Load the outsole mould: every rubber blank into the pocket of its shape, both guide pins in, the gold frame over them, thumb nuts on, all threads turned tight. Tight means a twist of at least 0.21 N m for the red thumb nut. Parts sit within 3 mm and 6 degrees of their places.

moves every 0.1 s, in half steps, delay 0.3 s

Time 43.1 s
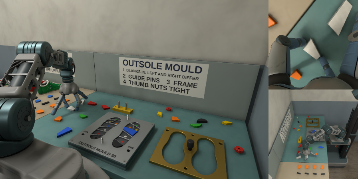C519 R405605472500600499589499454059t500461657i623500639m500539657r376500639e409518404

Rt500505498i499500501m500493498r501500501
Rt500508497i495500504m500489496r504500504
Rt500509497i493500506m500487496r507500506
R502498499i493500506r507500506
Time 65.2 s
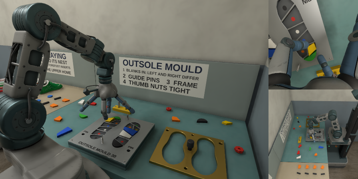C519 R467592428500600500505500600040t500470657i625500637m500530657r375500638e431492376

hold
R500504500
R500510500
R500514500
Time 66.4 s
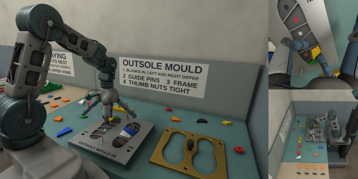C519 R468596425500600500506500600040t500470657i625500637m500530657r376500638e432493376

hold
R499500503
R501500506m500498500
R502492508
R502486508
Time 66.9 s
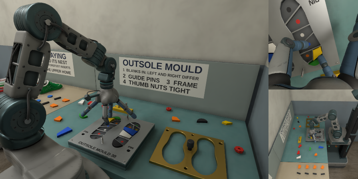C519 R468596424500600500506500600042t500470657i625500637m500531658r376500638e432492375

R501488506
hold
hold
hold
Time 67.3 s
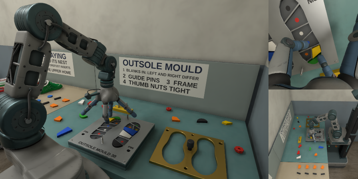C519 R468595425500600500506500600041t500470657i625500637m500530658r376500638e432492376

R500490500500488500500t500501500
R499482503500474500500
R500482504500456500500
R500488504500440500500
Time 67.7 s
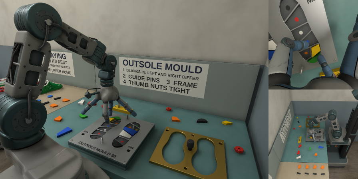C519 R468594426500600500505500600040t500470657i625500637m500529658r376500638e432492376

R500494504500430500500
R499498507500428500500
R499504507500430500500e499506503
R498508505500434500500
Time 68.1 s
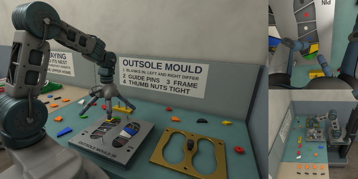C519 R468591426500600500469500595040t500471657i625500637m500529658r376500638e431491375

R499514503500448500500
R500518504500466500500
R501514502500484500500
hold
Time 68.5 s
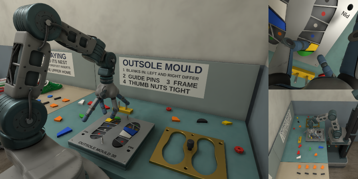C519 R468592428500600500427500568039t500471657i625500637m500529658r376500638e431492376

hold
hold
R500508500t500504500m500496500
R500516500t500503499i498500502m500495498r502500502
R500518500t500503500i499500500m500497500r501500500
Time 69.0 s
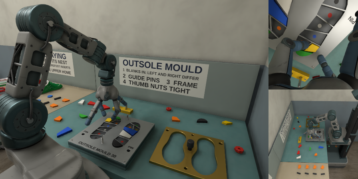C519 R468594428500600500420500560039t500471657i625500637m500529658r376500638e432493377

R500514500t500502499i499500501m500495498r501500501
R500508500t500499501i501500499m500501501r499500499
Rt500502499i499500501m500496499r500500501
Rt500499501i501500500m500502501r499500500
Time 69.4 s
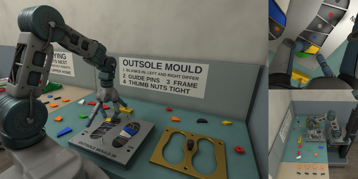C519 R468597428500600500420500560033t500474657i623500639m500526657r377500639e433493378

Rt500503499i499500501m500496499r501500501
Rt500503501i501500499m500497501r500500499
Rt500504501
Rt500501501m500500501r499500499
Rt500504498i499500501m500495498r501500501
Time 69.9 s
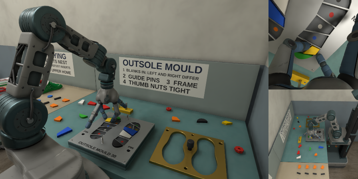C519 R468598428500600500420500560028t500476657i624500639m500523657r376500639e433493378

Rt500507497i494500505m500489496r502500502
Rt500507497i493500506m500489496r507500506
Rt500504499i493500506m500493498
Ri493500505r507500505
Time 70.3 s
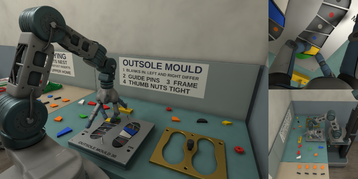C519 R468598428500600500420500560022t500480657i624500638m500520657r377500638e433493378

Ri493500505m500494497r507500505
R502500499t500502499i493500505m500495497r507500505
R499498498500508500500t500501499i493500504m500497498r504500503
R498500496500514500500t500500499i497500502m500498499r503500503
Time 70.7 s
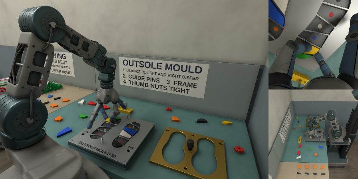C519 R468597428500600500420500560018t500482657i615500646m500518657r384500644e433493378

R498502496500512500500t500499500i501500500r501500501
Rt500501500m500496499
R502502499i499500500m500494498r502500501
Rt500502499i502500499r502500501
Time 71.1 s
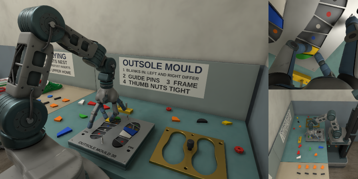C519 R467597428500600500424500565017t500482656i609500650m500518656r389500648e433493378

Rt500502499i501500499r503500502
Ri498500501r503500502
Rt500501500i499500501m500496498r503500502
Rt500500501i498500501r501500501
Rt500499501m500498499r499500499
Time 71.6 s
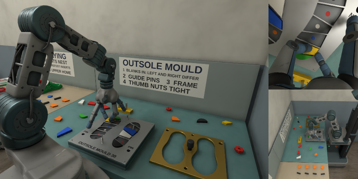C519 R467597428500600500425500566015t500483655i611500648m500518657r392500650e433493378

R501502497t500498501i503500498r496500498
Ri503500498m500499500r495500497
R499502498t500496501i505500496m500501500r493500495
Rt500492501i509500493m500506500r493500494
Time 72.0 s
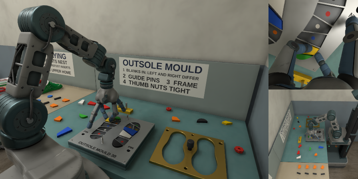C519 R467597428500600500425500566015t500484656i609500650m500518657r393500651e433493378

Rt500491501i511500491m500508500r493500495
Rt500493501i510500492m500508501r494500495
Rm500505501r494500495
R500500500r495500495
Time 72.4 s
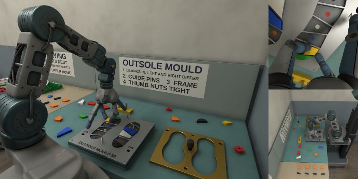C519 R467598427500600500425500566024t500478657i617500644m500521657r385500646e433493378

Rr495500496
R500498500
R500490500
R500484500
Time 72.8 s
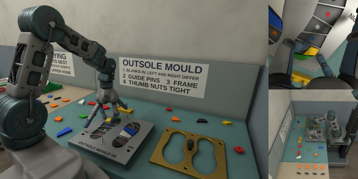C519 R467598427500600500425500566035t500473658i624500638m500527658r378500640e433493378

R500482500
R500482500
R502488499
hold
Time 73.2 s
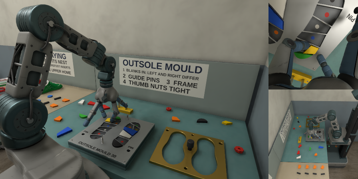C519 R467595427500600500425500566036t500473658i624500638m500527658r376500638e432493377

hold
hold
R499500516
R497502532
R495504533
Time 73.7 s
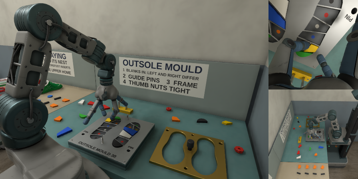C519 R467593427500600500425500566036t500473658i624500638m500527658r376500638e432492376

R496504524
R496506511
R499508503
R501508497
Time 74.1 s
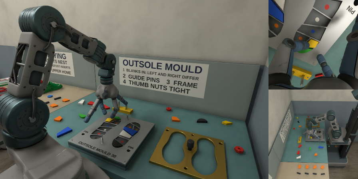C519 R467594432500600499425500566036t500473658i624500638m500527658r376500638e433493380

R500508496
R498510496
R498506496
hold
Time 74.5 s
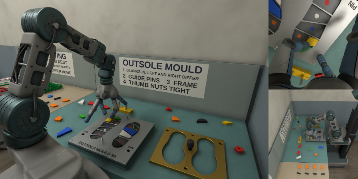C519 R467595434500600500425500566035t500473657i624500638m500527658r376500638e433494381

hold
R500496500
R502492499
R502486495
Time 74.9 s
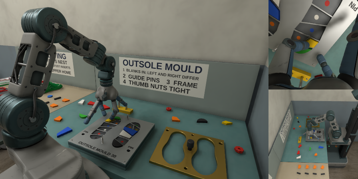C519 R466596433500600500425500566036t500473658i624500638m500527658r376500638e433494381

R503484492
R501488493
hold
R500500500
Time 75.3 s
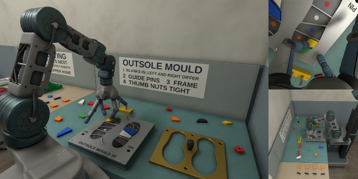C519 R466595432500600500425500566036t500473658i624500638m500527658r376500638e433493380

hold
R498498501500498500500
R491486504500488500500
R482476508500474500500m500499500
R465476516498454501500
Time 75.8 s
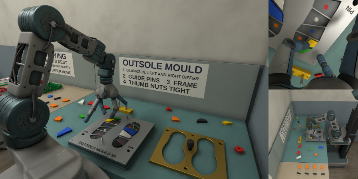C519 R467593432500600500425500566036t500473658i624500638m500527658r376500638e432493379

R449482523495434503500e481504507
R443488529495426503500e478510510
R442494527496424502500
R444498526496424500500
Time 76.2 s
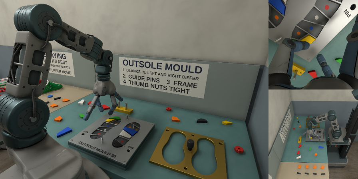C519 R462590433500600499413500550035t500473658i624500638m500527658r376500638e430492378

R442500527496424500500
R440502528496424500500
R442504527496424500500
R442508527497424497500
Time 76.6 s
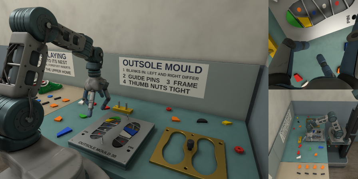C519 R450588439501600495400500496035t500473658i624500638m500527658r376500638e426494381

R444516526497426497500
R445534523497430497500
R453550522498438496500e474522525
R469552514499460498500e481522520
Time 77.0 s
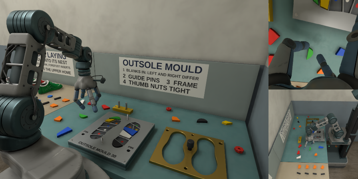C519 R438589445505600493418500443035t500473658i624500638m500527658r376500638e421495385

R485542505500482500500
R498524501
hold
hold
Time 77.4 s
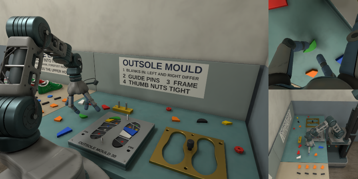C519 R428598449510599494450500413035t500473658i624500638m500527658r376500638e416499390

hold
R500510500t500504500m500497500
R502520499t500503499i499500501m500495498r501500500
R502522499t500503500m500497500r500500499
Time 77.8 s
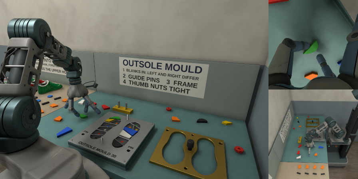C519 R427601449510599494452500412035t500473658i624500638m500527658r376500638e416500391

R503518501t500503499m500495498r501500501
R500510500t500504501m500497501r499500499
Rt500504500m500496500
Rt500504501i500500499m500497501
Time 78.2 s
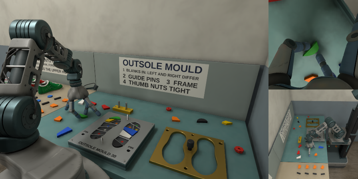C519 R428604449510599494452500412028t500476657i624500638m500523657r377500639e416501392

Rt500502499i500500499m500497499r500500501
Rt500505497i497500503m500493496r502500502
Rt500507496i495500504m500488494r506500506
Ri493500505m500489495r507500506
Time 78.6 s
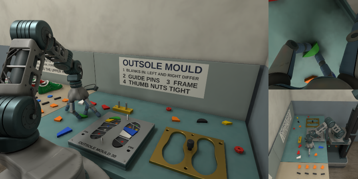C519 R428605449510599495452500412021t500480658i623500639m500520657r376500638e416501393

R500498500i493500505r507500505
R502480499i493500505r507500505
R506458499500506500500t500505498i494500505m500492496r507500505
R519436493500526500500t500502499i494500504m500496498r507500505
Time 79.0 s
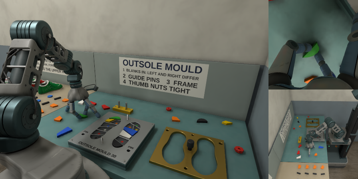C519 R428605449510599494452500412018t500481656i619500642m500518656r380500642e416501393

R536426488500546500500i495500504m500497499r507500505
R549438482500564500500i495500503r506500504
R556458479500574500500t500503499i495500503m500495498
R561478479498578501500t500504499i495500503m500493497r503500502
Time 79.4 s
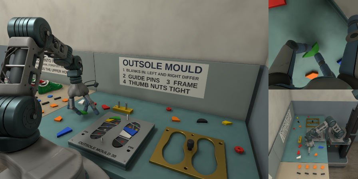C519 R429597449509599494445500416018t500481656i611500648m500518656r389500648e417498390

R561490479498580501500t500505498i494500503m500492496r503500502e527504496
R561498479500580500500i494500503m500491495r503500502
R558500478500578500500t500506497i494500503m500490495
R562500478500578500500
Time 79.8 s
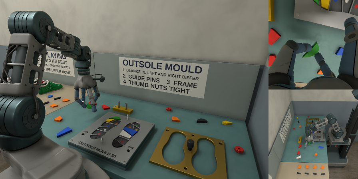C519 R440587444505599490411500455019t500481657i606500651m500518657r394500652e422495386

R562500476498578501500
R560500477498580501500i498500501
R560502477500580500500
R560500477500578500500
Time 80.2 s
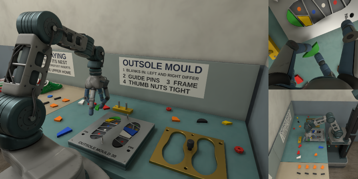C519 R453587440498599489401500512017t500482656i599500655m500518656r397500654e428495385

R560498477500578500500
R560500477500580500500
R560502477500580500500
R558500478500578500500e524502491
